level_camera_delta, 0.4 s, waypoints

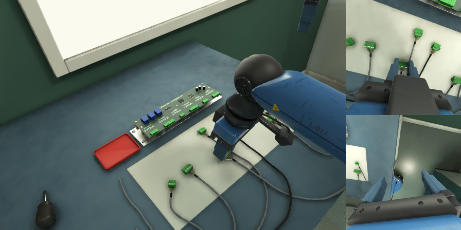R 360 285 682, -1 100 1, 52 0 85, 94. L 82 439 358, -16 97 16, 71 0 71, 26. Camera 459, -6 67 74, 100 9 0

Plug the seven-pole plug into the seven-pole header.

L495466515500502500474
